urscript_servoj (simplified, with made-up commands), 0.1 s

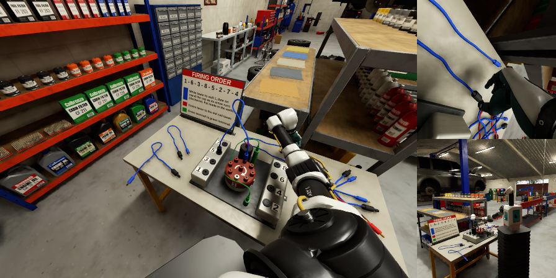R joints 26 51 55 18 -97 30, 300 -684 58, -57 22 -79, 26 -86 -43, 21, tips 15 22 124, 15 72 125, 7 43 74, -10 40 66, -22 39 60. Torso joints 364. Base. Head -30 42. Camera 78 -48 651, 62 -37 -69, -50 -87 1
servoj([0.4571, 0.8844, 0.9651, 0.3191, -1.6991, 0.5170])
rq_move(200)
set_thumb([0.015, 0.022, 0.124])
set_index([0.015, 0.072, 0.125])
set_middle([0.007, 0.043, 0.074])
set_ring([-0.010, 0.040, 0.066])
set_little([-0.022, 0.039, 0.060])
set_torso([0.364])
set_base([0.000, 0.000, 0.0000])
set_head([-0.5227, 0.7354])

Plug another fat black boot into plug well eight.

servoj([0.2154, 0.9395, 1.2058, 0.3778, -1.6590, 0.7269])
rq_move(199)
set_index([0.015, 0.071, 0.125])
set_middle([0.006, 0.044, 0.074])
set_ring([-0.010, 0.040, 0.067])
set_little([-0.021, 0.039, 0.060])
set_base([0.000, 0.000, -0.0002])
